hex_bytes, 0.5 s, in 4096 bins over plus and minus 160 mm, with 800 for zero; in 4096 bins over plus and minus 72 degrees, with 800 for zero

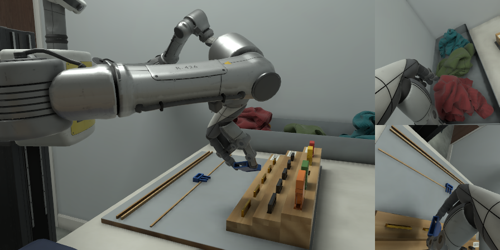R 114 209 635, 50 87 1, -56 31 77, 22, tips 14 22 134, 16 71 135, 7 48 68, -11 46 60. L 142 35 1306, 0 100 0, -100 0 3, 104, tips 9 10 133, 25 -112 135, 6 -113 135, -11 -113 131. Base. Camera 329, 0 19 98, 100 0 0

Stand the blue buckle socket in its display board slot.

4176CD8BE814A2B377EF47F38028008008008008008008008008008007F67FE804800800800000800800800800800800800800800800800800800800800
